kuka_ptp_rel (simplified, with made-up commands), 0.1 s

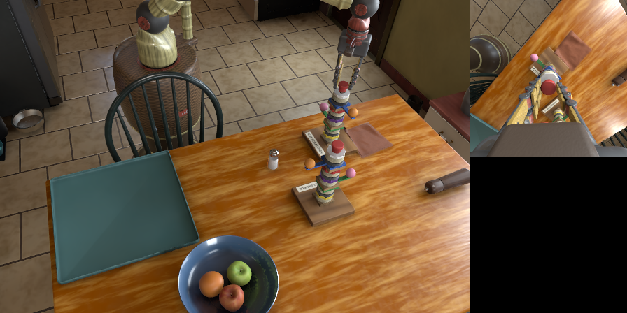R joints -24 44 10 46 0 81 -94, 742 323 296, 0 0 -100, 88 48 0, 34. Torso joints 162. Base. Camera 1381 -679 1130, -53 43 -73, 63 78 1

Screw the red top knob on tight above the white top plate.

PTP_REL {A1 -0.08, A2 0.07, A3 -0.05, A4 -0.04, A5 -0.23, A6 0.07, A7 12.07}
GRIP(30.2)
